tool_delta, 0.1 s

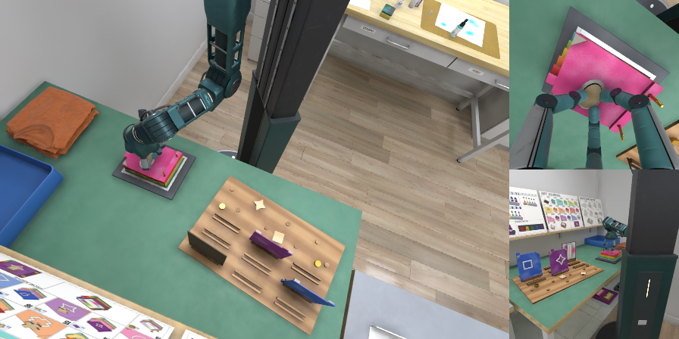R -227 787 400, -5 100 0, 93 5 -36, 22, tips 0 -21 151, 16 9 150, -16 9 150. Base. Camera 863, 14 89 44, 99 -15 0

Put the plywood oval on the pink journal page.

R500500501500500500486t500502499i498499499m501499499 B500500500
